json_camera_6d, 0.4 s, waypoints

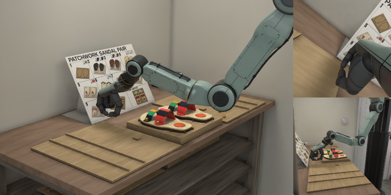R -152 76 1869, -4 95 32, -78 -23 59, 0, tips 22 41 128, 25 67 131, 8 52 80, -13 49 72. Base. Camera 673, 1 -96 -29
{"arm": {"position": [-0.152, 0.076, 1.869], "rotation": [-0.629, 0.221, -0.745, -0.776, -0.230, 0.587], "gripper": 0.000, "thumb": [0.022, 0.041, 0.128], "index": [0.025, 0.067, 0.131], "middle": [0.008, 0.052, 0.080], "ring": [-0.013, 0.049, 0.072]}, "base": [0.000, 0.000, 0.000]}

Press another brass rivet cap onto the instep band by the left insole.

{"arm": {"position": [-0.069, 0.041, 1.862], "rotation": [-0.628, 0.223, -0.745, -0.777, -0.224, 0.588], "gripper": 0.000, "thumb": [0.023, 0.050, 0.124], "index": [0.027, 0.058, 0.126], "middle": [0.008, 0.054, 0.076], "ring": [-0.013, 0.051, 0.068]}, "base": [0.000, 0.000, 0.000]}
